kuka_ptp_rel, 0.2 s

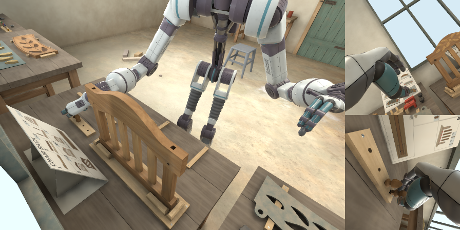R joints 22 26 -3 97 -27 -73 5, 629 -568 766, -17 -75 -65, 98 -22 0, 18, tips 22 38 153, 34 75 155, 9 77 154. L joints -5 20 50 129 97 -54 -49, 462 474 1064, 73 -26 -63, -58 24 -78, 51, tips 21 -22 153, 33 -94 154, 9 -94 155. Torso joints 509. Base. Camera 1083 277 1465, -69 -33 -65, -49 87 7

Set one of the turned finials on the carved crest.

R: PTP_REL {A1 0.28, A2 0.37, A3 0.42, A4 1.81, A5 0.83, A6 -1.60, A7 -1.39}
R: GRIP(3.0)
L: GRIP(50.6)
